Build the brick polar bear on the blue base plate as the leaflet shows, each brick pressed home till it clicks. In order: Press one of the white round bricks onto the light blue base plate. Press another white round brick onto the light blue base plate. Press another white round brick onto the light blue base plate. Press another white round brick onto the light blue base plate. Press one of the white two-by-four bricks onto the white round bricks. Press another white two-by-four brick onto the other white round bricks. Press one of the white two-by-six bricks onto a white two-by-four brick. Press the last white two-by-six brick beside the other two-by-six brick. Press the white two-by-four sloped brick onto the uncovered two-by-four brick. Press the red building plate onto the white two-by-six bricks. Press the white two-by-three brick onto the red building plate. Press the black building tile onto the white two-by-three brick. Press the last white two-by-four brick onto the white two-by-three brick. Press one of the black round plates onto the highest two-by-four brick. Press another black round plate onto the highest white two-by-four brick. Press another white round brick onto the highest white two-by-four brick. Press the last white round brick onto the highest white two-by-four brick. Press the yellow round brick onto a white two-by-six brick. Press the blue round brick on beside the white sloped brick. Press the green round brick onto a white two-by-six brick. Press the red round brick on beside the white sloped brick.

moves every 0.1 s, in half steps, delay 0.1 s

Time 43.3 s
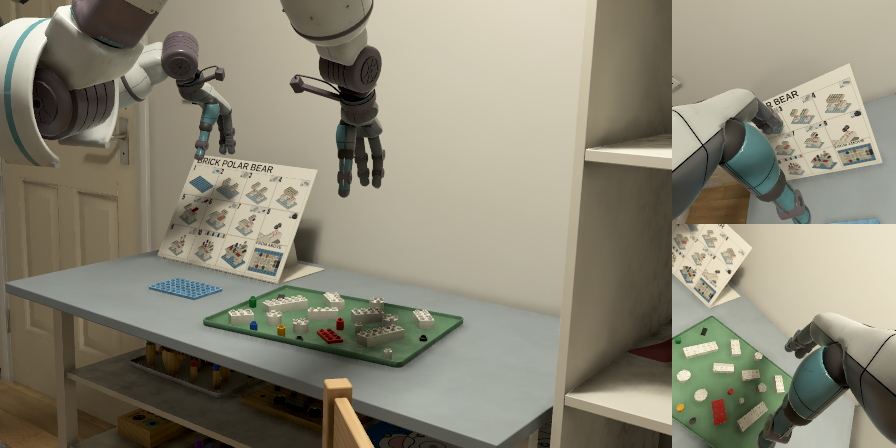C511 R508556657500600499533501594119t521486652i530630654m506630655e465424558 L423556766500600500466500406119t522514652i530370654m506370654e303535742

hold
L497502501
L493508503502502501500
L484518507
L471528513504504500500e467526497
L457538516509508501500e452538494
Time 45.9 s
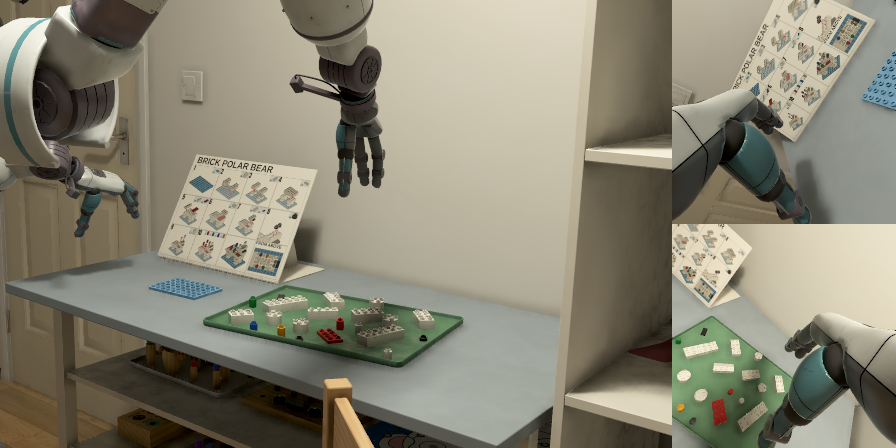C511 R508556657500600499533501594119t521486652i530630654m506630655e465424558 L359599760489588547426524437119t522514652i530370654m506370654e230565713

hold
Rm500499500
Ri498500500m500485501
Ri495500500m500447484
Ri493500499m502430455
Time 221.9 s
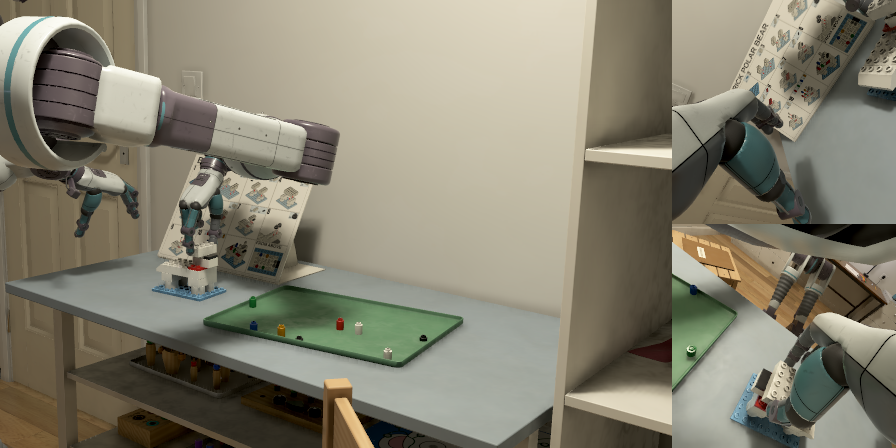C511 R421606731501600499450500413037t523519653i521596654m509556579e483543663 L359599760489588547426524437119t522514652i530370654m506370654e230564713

R500504500
R500504500
hold
hold
R500510500
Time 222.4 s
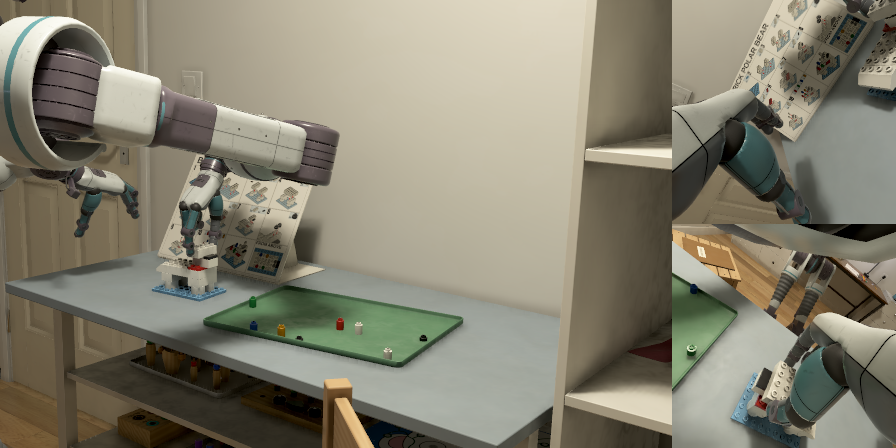C511 R421607731501600499450500413037t523519653i521596654m509556579e483543663 L359599760489588547426524437119t522514652i530370654m506370654e230564713

R500520500
R502524501
R502526501
R500528500t501531494
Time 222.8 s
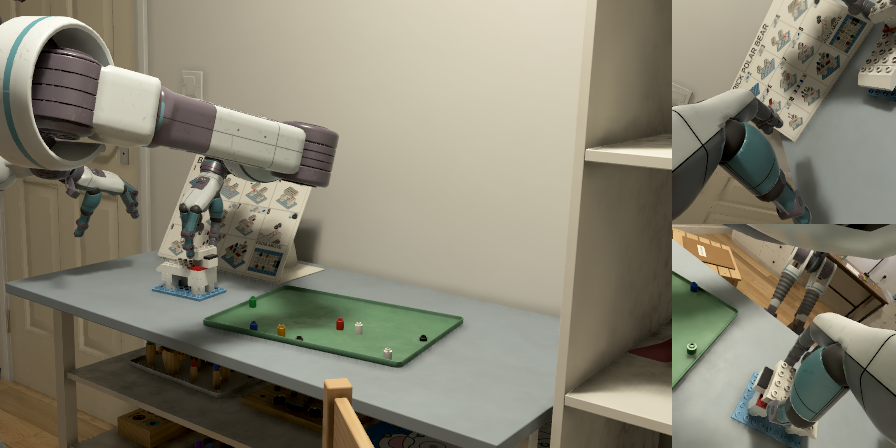C511 R421608731501600499450500413036t523519653i521596654m509556579e482544663 L359599760489588547426524437119t522514652i530370654m506370654e230564713

R500530500
hold
R502528501
R502524501
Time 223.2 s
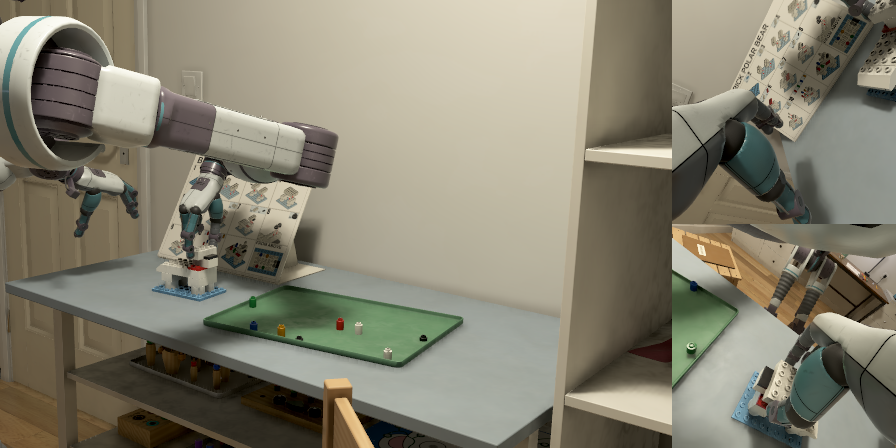C511 R421608731501600499450500413037t522519653i521596654m509556579e482544663 L359599760489588547426524437119t522514652i530370654m506370654e230564713

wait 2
R501502503t501516498i502484498
R502500501t500499500i500499500
Ri500501500
hold
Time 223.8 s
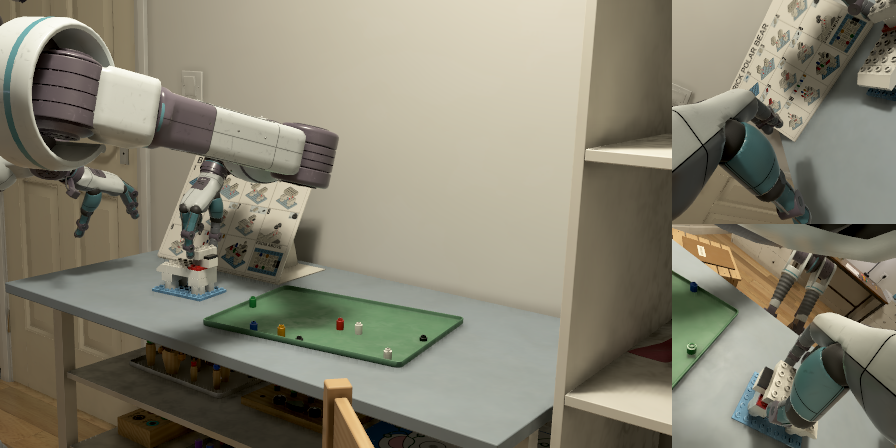C511 R421608731501600499450499413039t522518653i521598654m509556579e483544663 L359599760489588546426524437119t522514652i530370654m506370654e230564713

Rt500499500i501500500
R500498500i500501500
R500490500t500495500i500504500m500500501
R500482500t500493500i500508500m500499506
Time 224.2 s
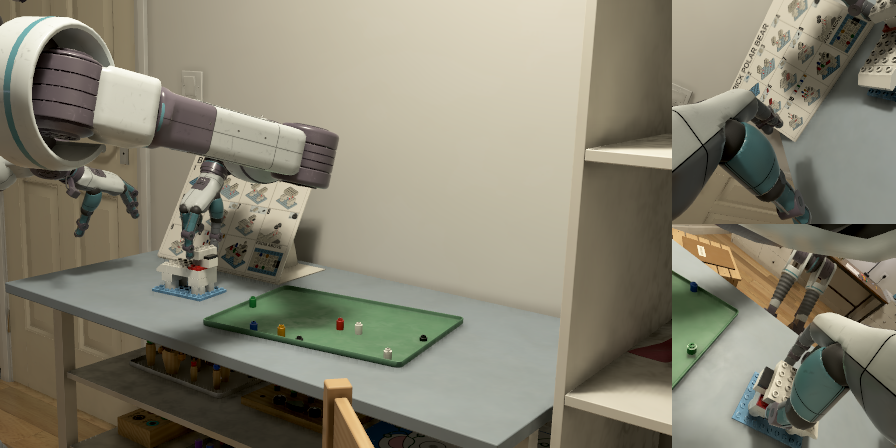C511 R421608731501600499450500413041t522516653i521599654m509556579e483544663 L359599760489588547426524437119t522514652i530370654m506370654e230564713

R500476500i500506500m499498509
R500472500t499498500i500503500m499498509e504472505
R500474500m499500508e506462506
R500480500e506466506
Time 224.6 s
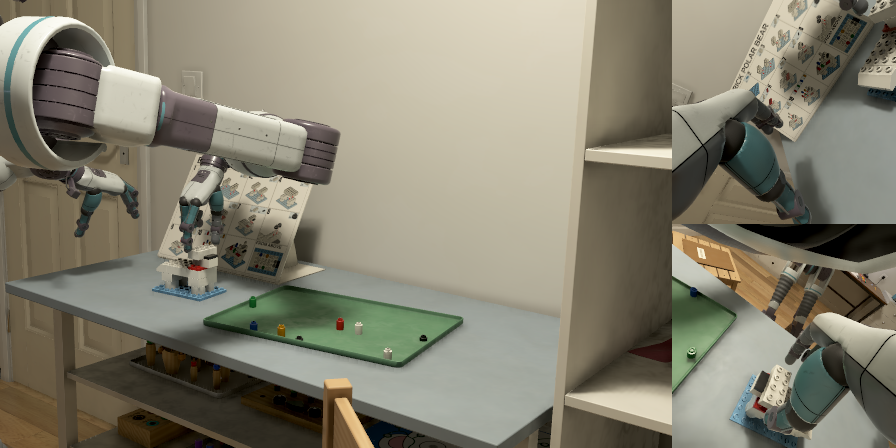C511 R421602731501600499450500413049t522510653i521605654m508553588e484539663 L359599760489588547426524437119t522514652i530370654m506370654e230564713

R499492497m500501503
R500496500m500500502
Rm500500501
hold
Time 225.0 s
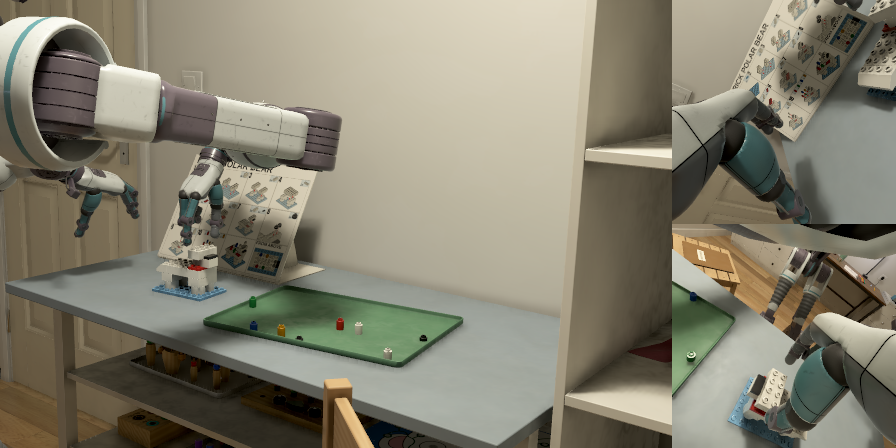C511 R421600731501600499450500413049t521511653i521605654m508554592e484537663 L359599760489588547426524437119t522514652i530370654m506370654e230564713

hold
Rt501498501i500503501
Rt501490501i500511501
Rt500482500i500515500
Rt500481499i500519498
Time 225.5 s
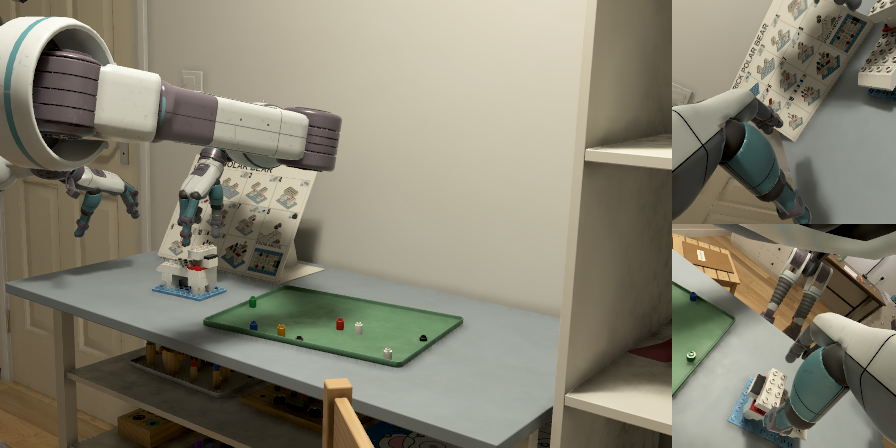C511 R421600731501600499450500413064t522501654i521616655m508554593e484537663 L359599760489588547426524437119t522514652i530370654m506370654e230564713

Rt500485498i501514498
hold
hold
hold
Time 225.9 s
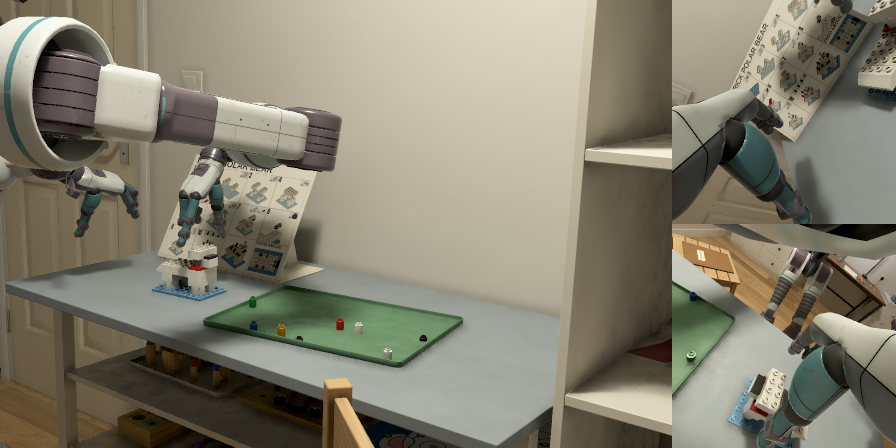C511 R421600731501600499450500413084t522486652i522627654m508554593e484537663 L359599760489588547426524437119t522514652i530370654m506370654e230564713

hold
Ri499502499
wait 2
R510482495t500507502i500497501
R525466485t500511502i500494501
R548464471t500513501i500492500
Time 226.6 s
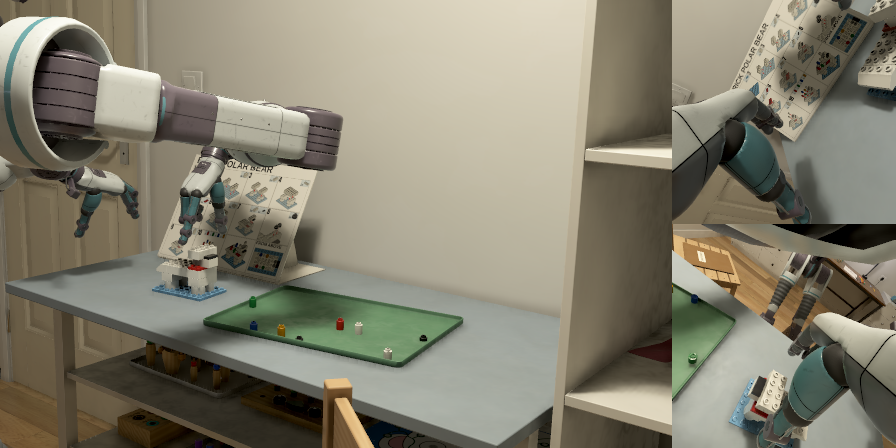C511 R424597730501600499450500413077t522492653i522623655m508554593e486535661 L359599761489588546426524437119t522514652i530370654m506370654e230564713

R571472456t500512500i500490500e544476447
R586480449t500509499i500491499e551454435
R593486446t500509500i500490500e549456429
R594490444t500509499i500490498e544474426
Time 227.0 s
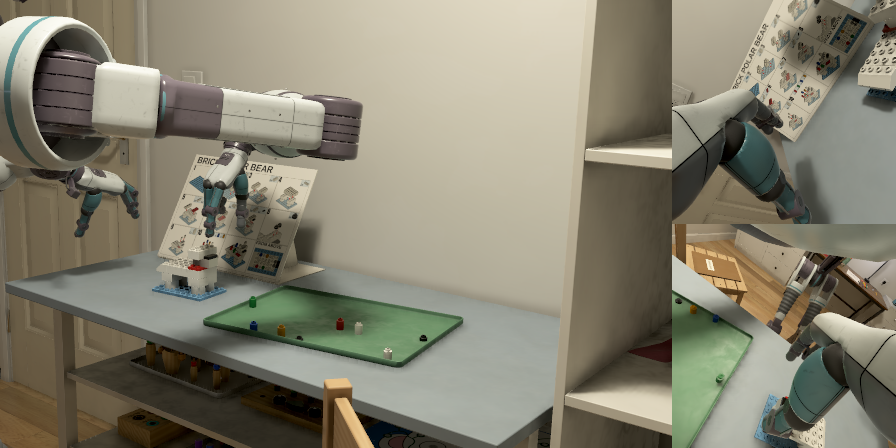C511 R442592719501600500450500413057t522505653i522610654m508554593e497527647 L359599760489588547426524437119t522514652i530370654m506370654e230564713

R593494442t500509495i500489492e540486426
R594494445t501511488i502489487e535490426
R594496445t502511484i503490484e531492425
R595498443i503491488e527490428
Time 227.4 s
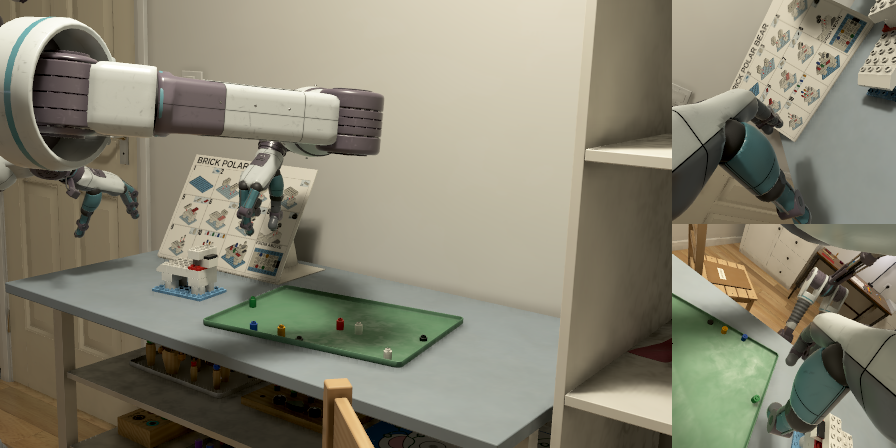C511 R462591707500600499450500413035t523520643i524595641m508554593e505525630 L359599760489588546426524437119t522514652i530370654m506370654e230564713

R595498443t501506491i502491494e523490430
R594500445t500507495i501491498e521492431
R594500445t500509497i500495500e517492433
R594504445t500509499i500495500e514492434
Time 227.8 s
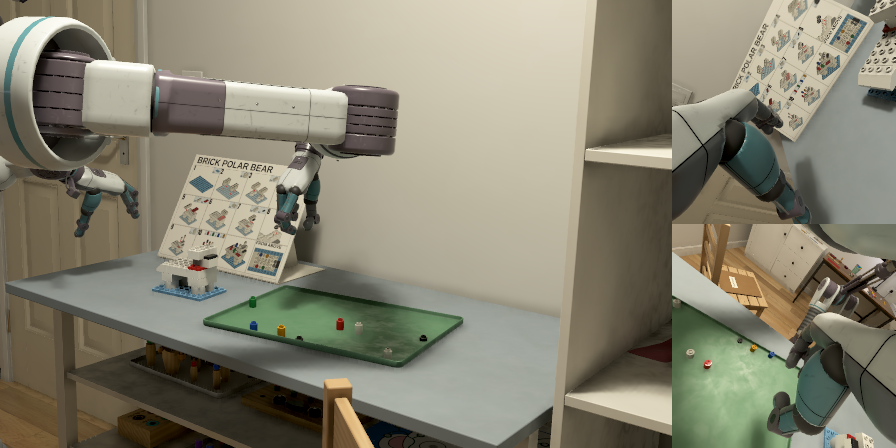C511 R483590694500600499450499413021t524528633i525584635m508554593e510523614 L359599760489588546426524437119t522514652i530370654m506370654e230564713

R594504445e511492439
R594508445t500501500e509494442
R594512445t500501500i500499500e507496446
R594518445t500499500e506498452
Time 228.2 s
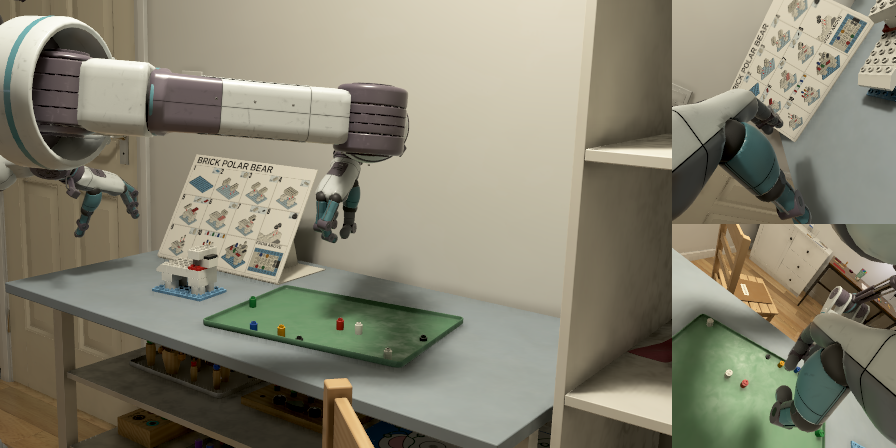C511 R504592682500600499450499413014t524533633i526582635m508554593e512522601 L359599760489588546426524437119t522514652i530370654m506370654e230564713

R593524446t500501499i500497499m500500499e503496455
R592530448t500501500i500500499m500501500
R586538449i500501500
R580552452m500500501
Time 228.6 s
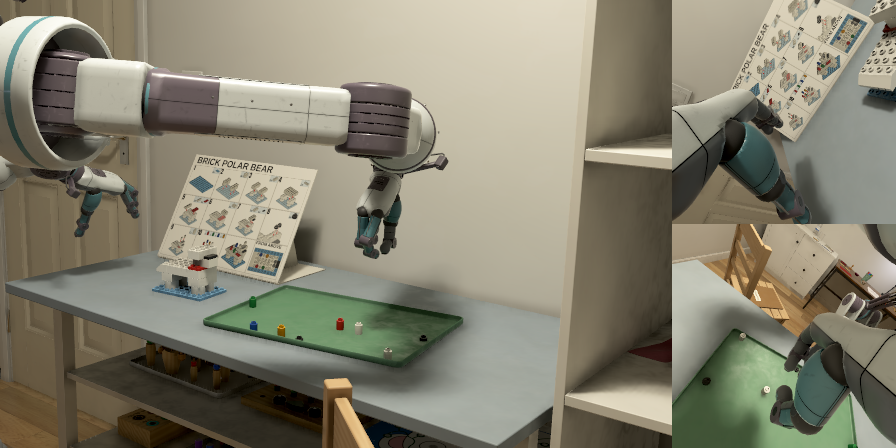C511 R524598670500600499450499413013t524534633i526581635m508555592e513522592 L359599760489588547426524437119t522514652i530370654m506370654e230564713

R575562456501498498500i500500501
R560572466
R542574476
R524568487e499514513
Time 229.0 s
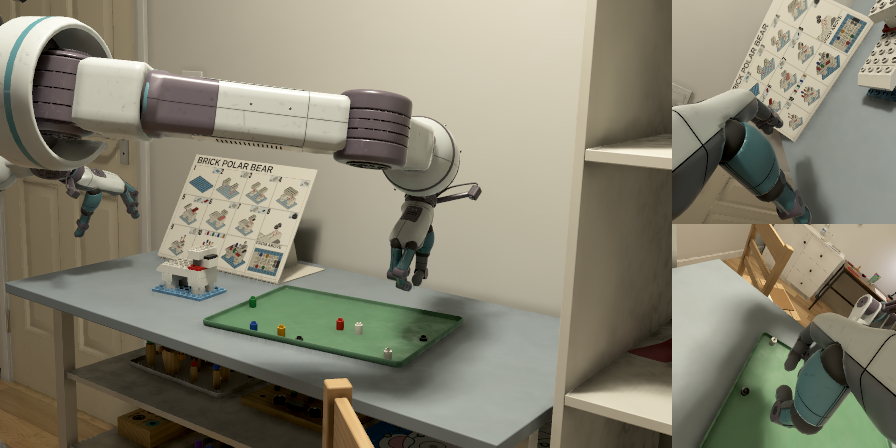C511 R537613662499600499451499413013t524535633i526581636m508554593e512526591 L359599760489588547426524437119t522514652i530370654m506370654e230564713

R512560496e500510516
R504546500
R500532500
R500514500
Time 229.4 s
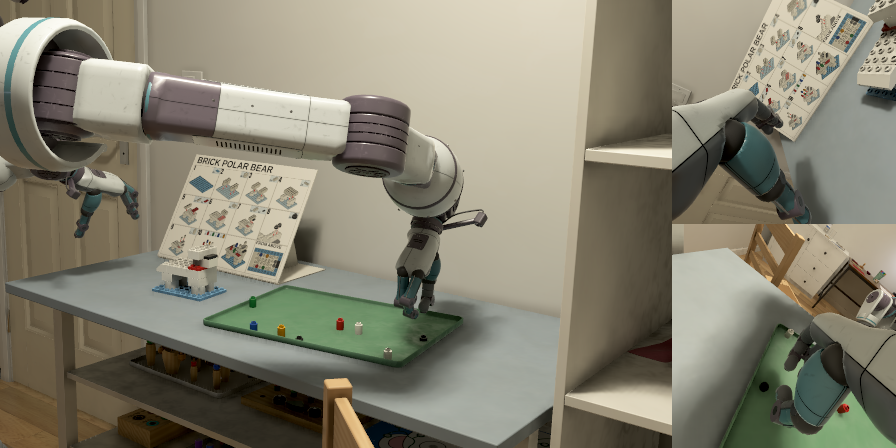C511 R539623661500600499451499413013t524535633i526581636m508554593e512528593 L359599760489588547426524437119t522514652i530370654m506370654e230565713

R500506500
hold
hold
hold
R508504495
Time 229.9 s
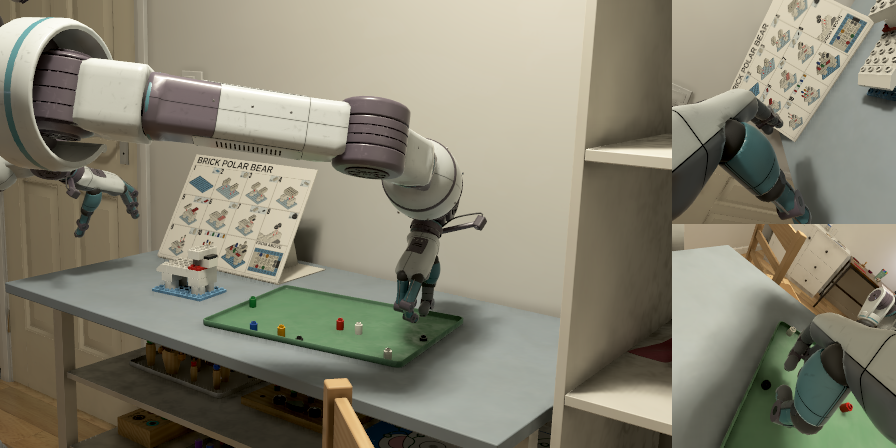C511 R539624661500600499451499413013t524535633i526581636m508554593e512528593 L359599760489588547426524437119t522514652i530370654m506370654e230564713

R514510492
R513520494
R508528498
R503530499
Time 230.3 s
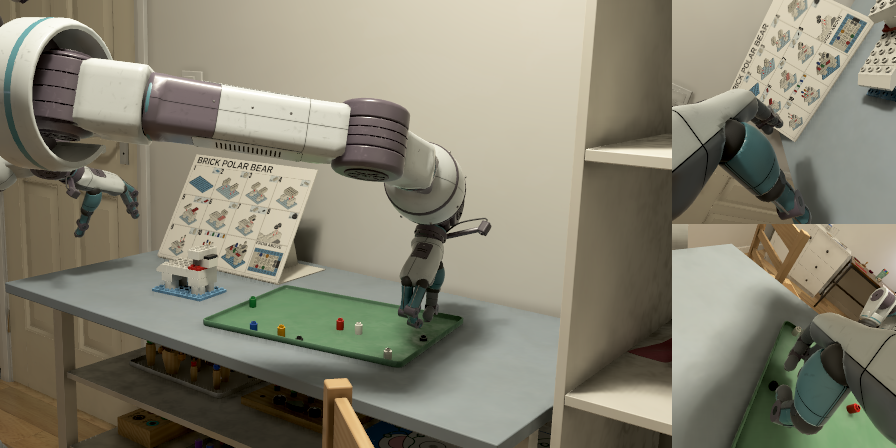C511 R542628660500600499451499413013t524535633i526581636m508554593e512530594 L359599760489588547426524437119t522514652i530370654m506370654e230565713

R501528498
R500524500500500500500
R500520500
R500516500
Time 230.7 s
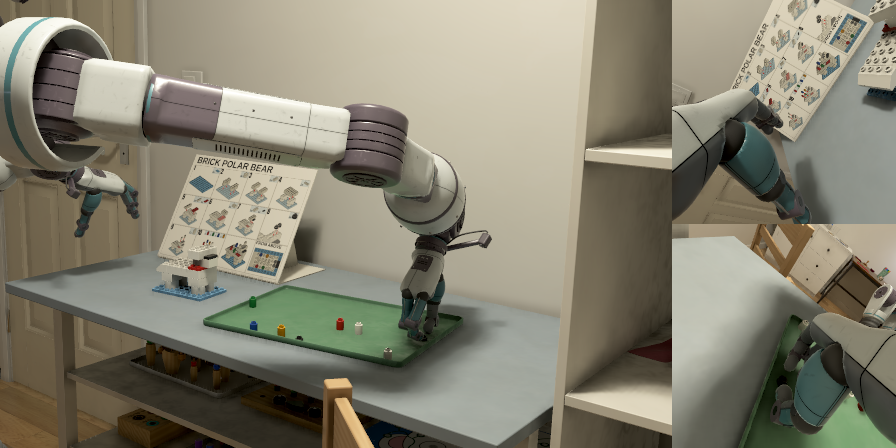C511 R542634660500600499451499413013t524535633i526581636m508554593e511532596 L359599760489588547426524437119t522514652i530370654m506370654e230564713

R500514500
R500508500
hold
R500504500
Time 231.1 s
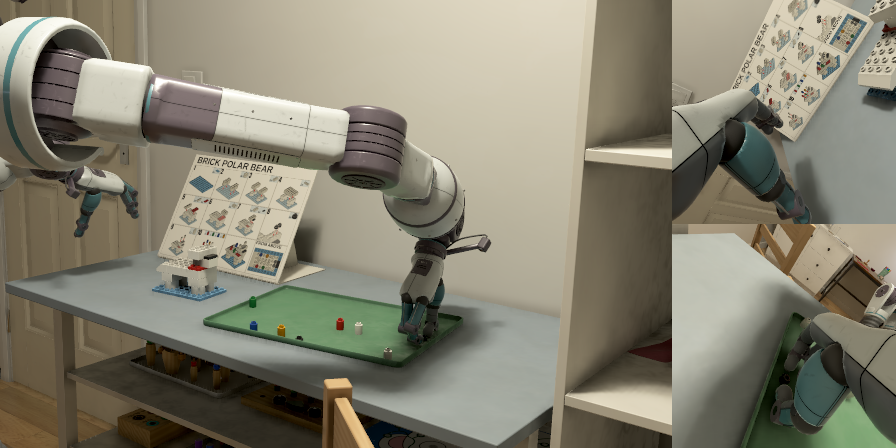C511 R542635660500600499451499413013t524535633i526581635m508554593e511533597 L359599760489588547426524437119t522514652i530370654m506370654e230564713

R500502500i499501501
hold
hold
Rt500503500i500497501
Rt500505500i500496501
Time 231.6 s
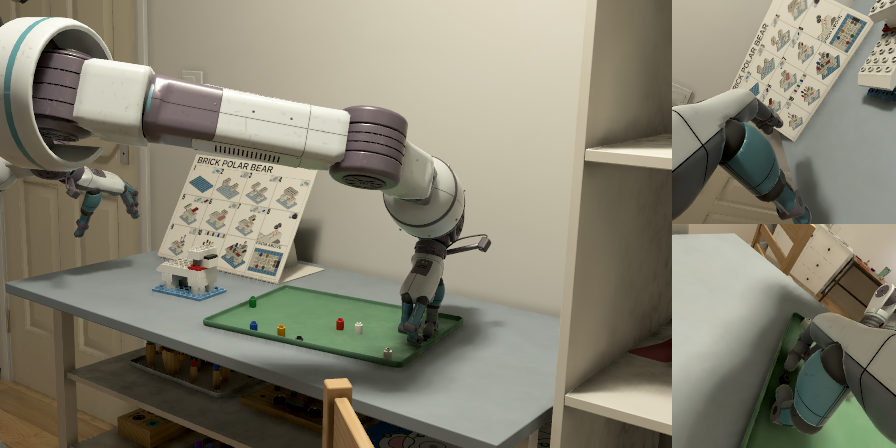C511 R542635660500600499451499413012t524535633i526581635m508554593e511533596 L359599760489588547426524437119t522514652i530370654m506370654e230565713

Ri500496501
Ri501495500
Ri501495500
R502502501t500501500i501495500
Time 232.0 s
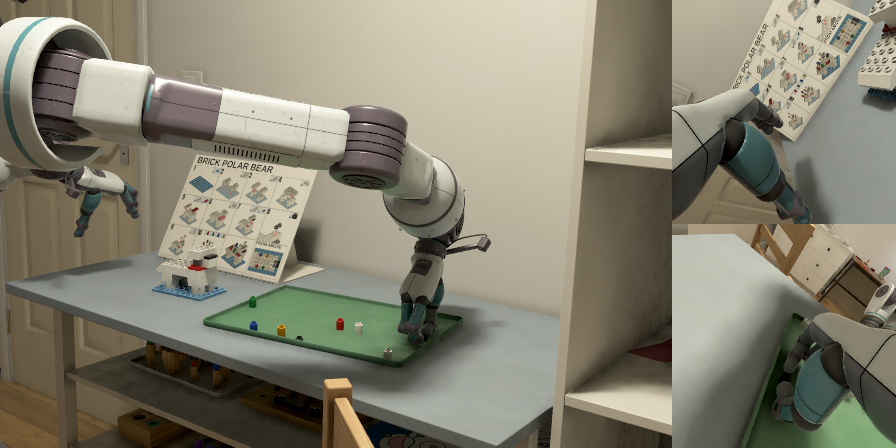C511 R541635660500600499451499413005t524540633i527576635m508554593e511533596 L359599760489588547426524437119t522514652i530370654m506370654e230565713

Rt500502500i500495500
Rt500503500i500495500
Rt500504500i500495500
Rt500501499i500499499
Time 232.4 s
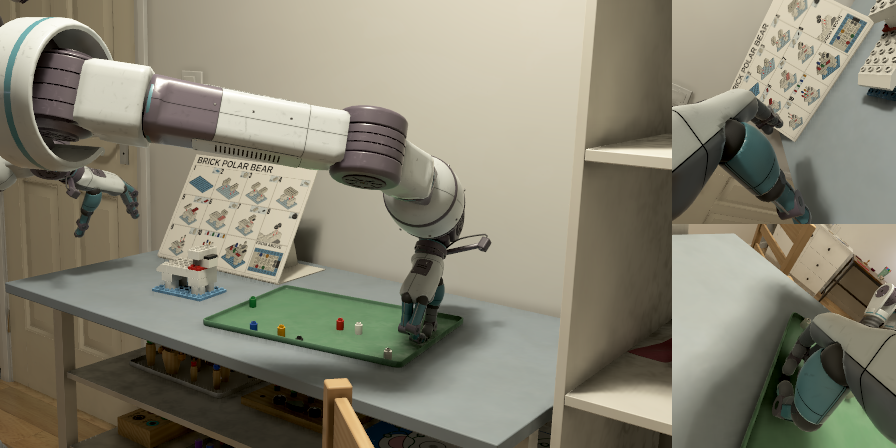C511 R542634660500600499451499413002t524541634i527572636m508554593e511532596 L359599760489588547426524437119t522514652i530370654m506370654e230564713

Rt501502498i501498498m500500497
Rm500499496
Rt501504499i501496499
Ri500496499m500500496
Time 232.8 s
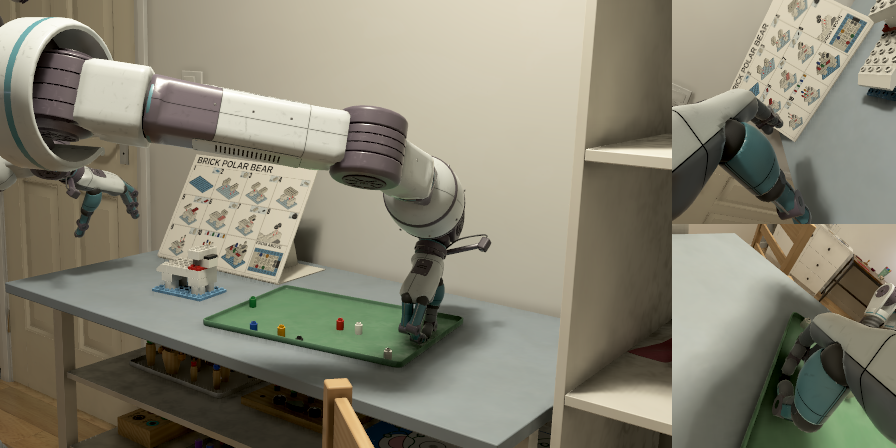C511 R542635660500600499451499413001t524542633i527572635m508553590e511532596 L359599760489588547426524437119t522514652i530370654m506370654e230565713

Rt500503499m500500496
hold
R502504501m500501497
hold
hold
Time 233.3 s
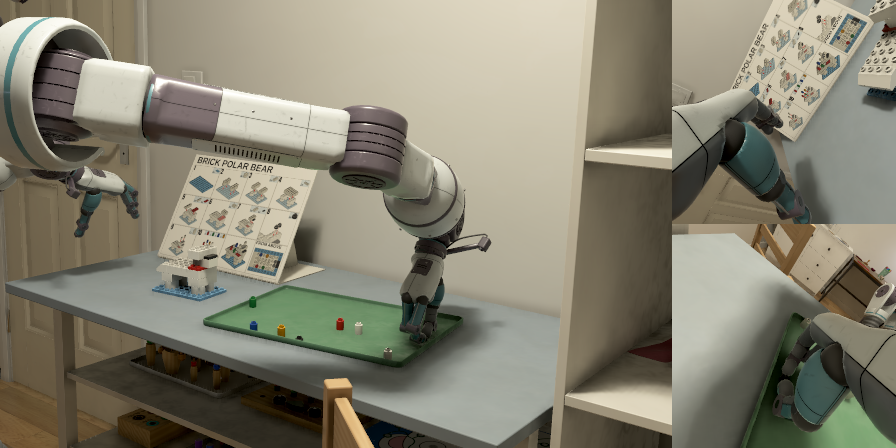C511 R542634660500600499451499413001t524542633i527572635m508555584e511533596 L359599760489588547426524437119t522514652i530370654m506370654e230564713

R500494500
R500486500
R500482500
R500478500t501504498i501496498m500500499
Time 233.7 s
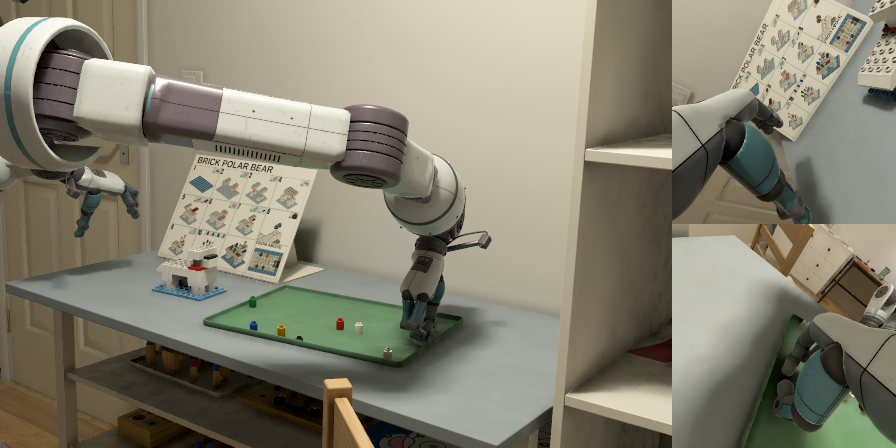C511 R542633660500600499451499413001t524542633i527571635m508555584e512532596 L359599760489588547426524437119t522514652i530370654m506370654e230565713

R499464502500498500500
R495448504500496500500t501505498i501494497m500500497
R485428510500492500500
R469416516502488501500t500506498m500500497
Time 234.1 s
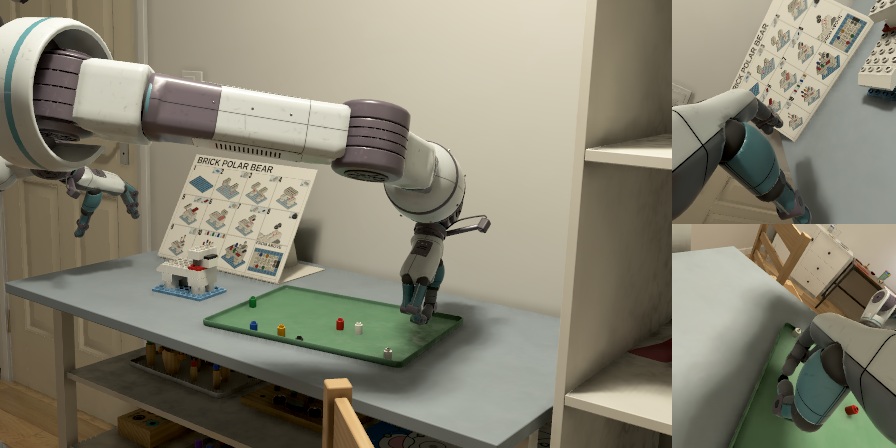C511 R540621661500600499454500411001t524542633i527571635m508555582e512528592 L359599760489588547426524437119t522514652i530370654m506370654e230565713

R450418528502484501500
R437426539500482500500m500501498e502476501
R423438550500482500500e501482514
R414450553500484500500e500492528
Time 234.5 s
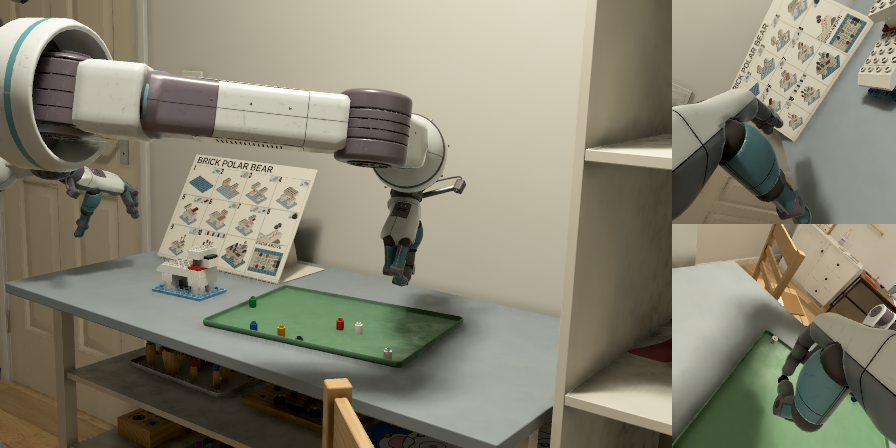C511 R527604669501600501466502406001t524542633i527571635m508556579e513523591 L359599760489588547426524437119t522514652i530370654m506370654e230565713

R409464555500484500500e499496537
R409474555500484500500e498500543
R407480558502486501500e496504554
R404484559501488503500e494504557
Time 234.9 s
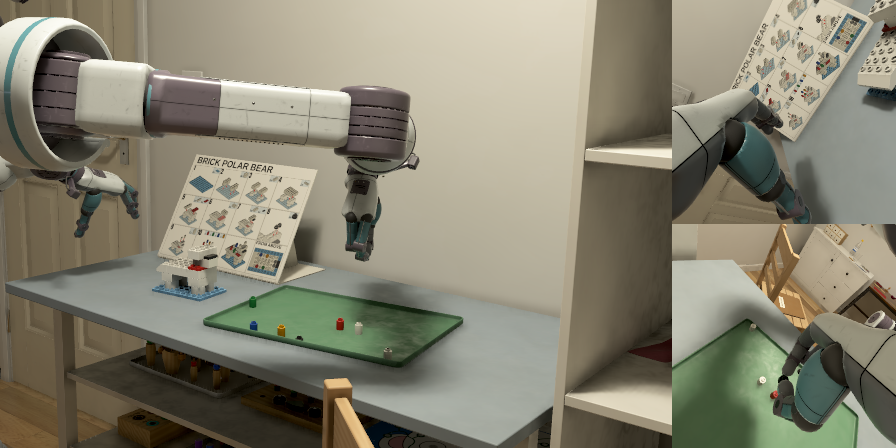C511 R507598681502600502477503403001t524542633i527571635m508556579e512523600 L359599760489588547426524437119t522514652i530370654m506370654e230564713

R404490559501488503500e491504565
R404492559502488501500e490488571
R404496559502488501500e487476576
R405498557502488501500e483476579
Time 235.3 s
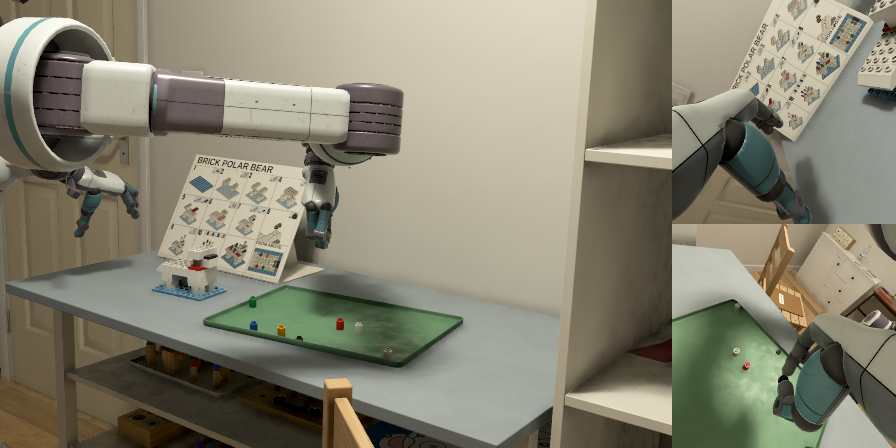C511 R486596694502600503486504401001t524542633i527571635m508556579e510521616 L359599760489588546426524437119t522514652i530370654m506370654e230565713

R405500557501488503500e478482583
R405502557501490503500e474478587
R406500560502488501500e469480586
R407502558502488501500e465494586
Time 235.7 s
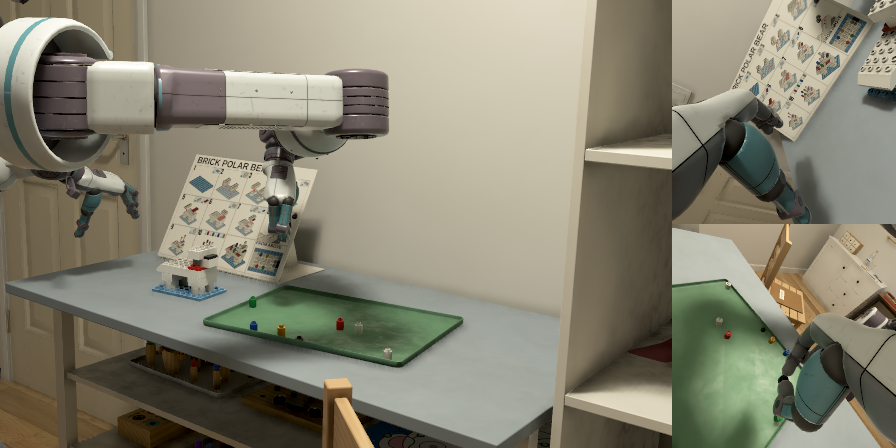C511 R465596707501600504495504400001t524542633i527571635m508556579e504516635 L359599760489588547426524437119t522514652i530370654m506370654e230565713

R405506557502486501500e460504586
R405506557502486501500e456490585
R405506557503484502500e448478586
R408508557503482502500e445486584
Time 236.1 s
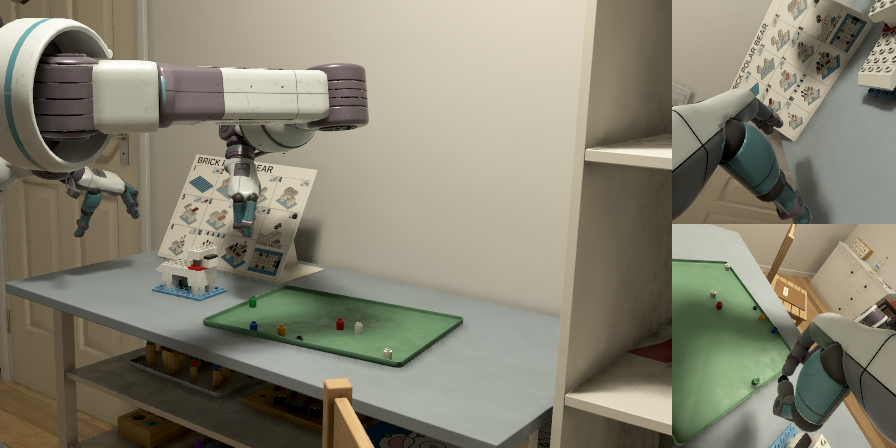C511 R444597719500600505506505400001t524542633i527571635m508556579e494514654 L359599760489588547426524437119t522514652i530370654m506370654e230564713

R414514551502482501500e448502574
R424520545503482499500e449512565
R440520538504482500500e459510548
R456522527503484502500e466510538
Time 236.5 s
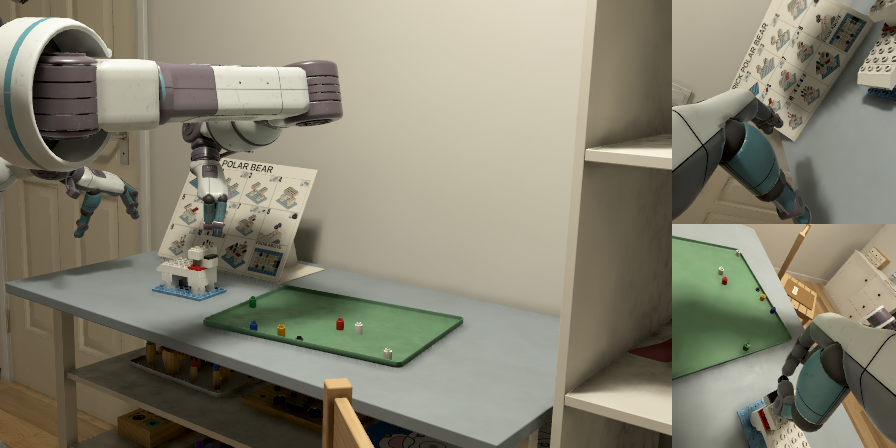C511 R427601730499600507520507402001t524542633i527571635m508556579e482515669 L359599761489588547426524437119t522514652i530370654m506370654e230564713

R476528513502488501500
R491520507
R498518499502498501500
hold
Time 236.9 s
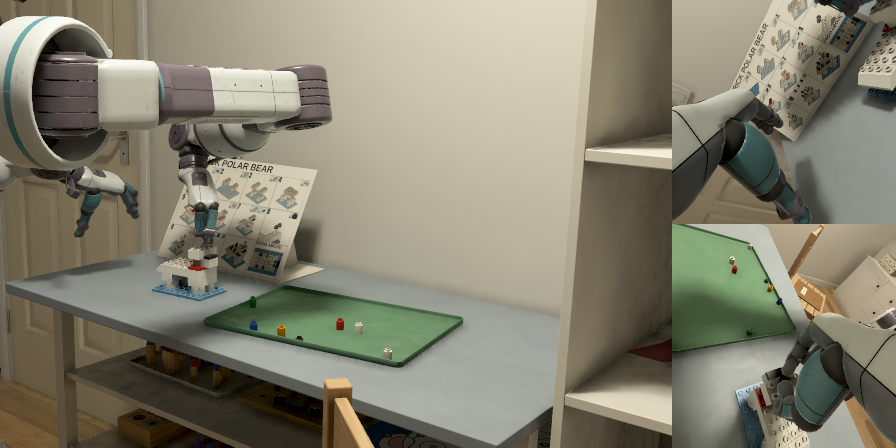C511 R423606732499600507525507404001t524542633i527571635m508556579e479518672 L359599760489588546426524437119t522514652i530370654m506370654e230564713

hold
hold
R499502497506500501500
R500506496510500503500
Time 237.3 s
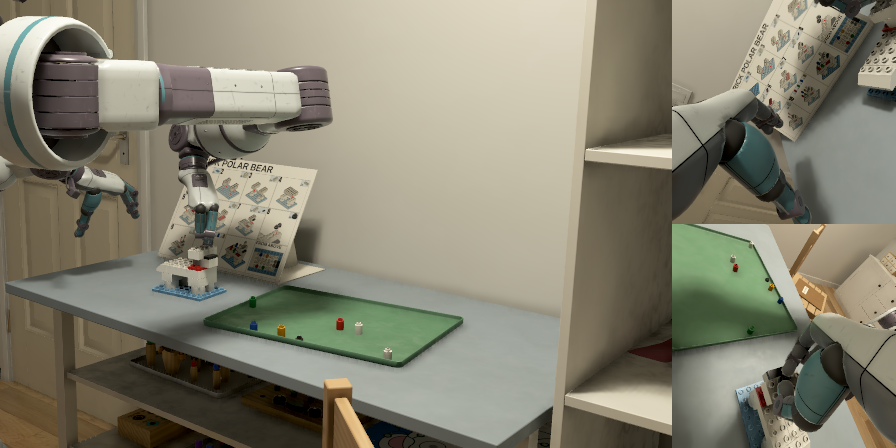C511 R423606732498600509525510404001t524542633i527571635m508556579e480518671 L359599760489588546426524437119t522514652i530370654m506370654e230564713

R502506497
R501504498
R500504500
R499506502
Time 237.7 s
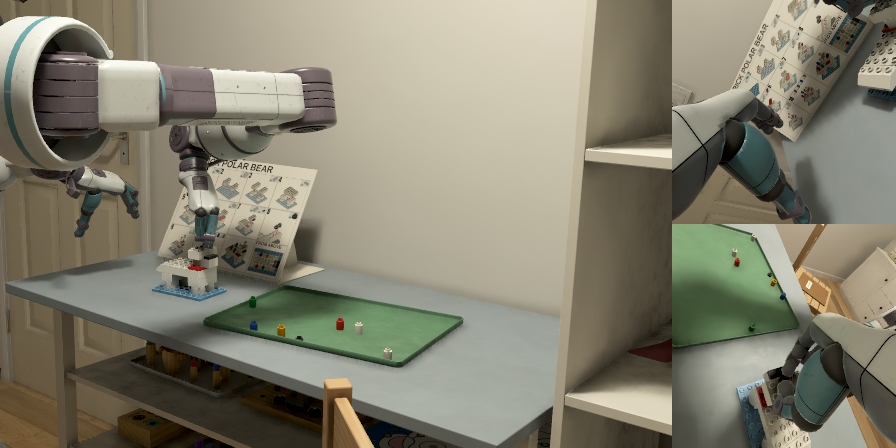C511 R424607731497599512525512404001t524542633i527571635m508556579e481519670 L359599760489588547426524437119t522514652i530370654m506370654e230564713

hold
hold
hold
R500504500
R500508500
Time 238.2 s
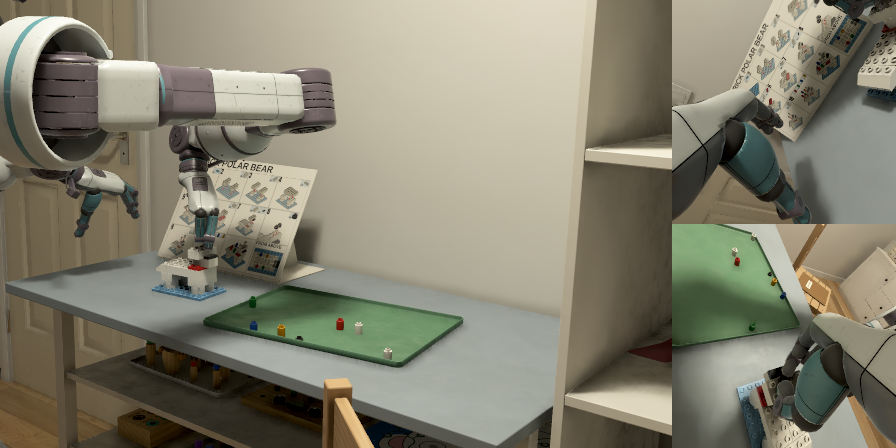C511 R423608731497599512525512404001t524542634i527571635m508556579e481519670 L359599760489588547426524437119t522514652i530370654m506370654e230564713

R500508500
R500508500
R500508500
hold
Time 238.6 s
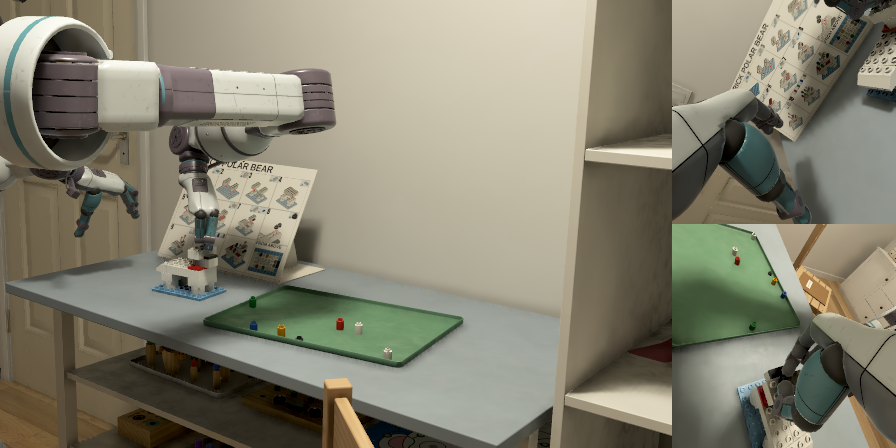C511 R423608731497599512525512404002t524541633i527571634m508556579e481520670 L359599760489588547426524437119t522514652i530370654m506370654e230564713

R500508500t502506497i501495499
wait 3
R502500501t500503499i500498499
Rt499500500i499500500
Rt500499500i500501500
R500500500i500501500
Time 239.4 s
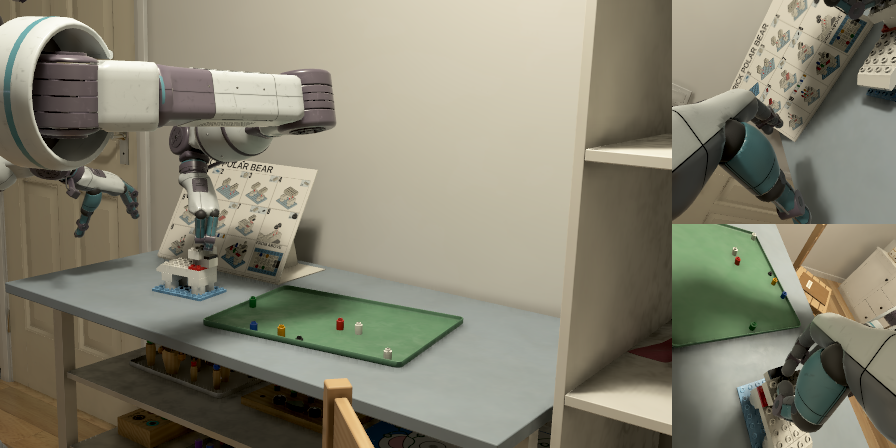C511 R424608731497599512525512404002t524541633i527571635m508556579e481520670 L359599760489588547426524437119t522514652i530370654m506370654e230564713

R500492500t500498500i500502500
R500484500t500498500i500502500
R500480500t500495500i499507500m500499506
R500482500t500496500i499507500m500498509
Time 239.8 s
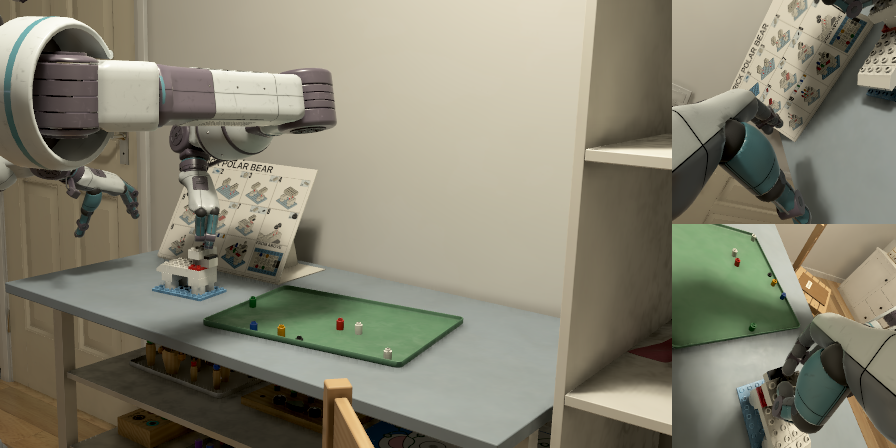C511 R424606731497599512525512404005t524539633i527573635m508556579e482519669 L359599760489588547426524437119t522514652i530370654m506370654e230564713

R498490503t500498500m500498509
R498498508m500500507
R499500506m500501505
hold
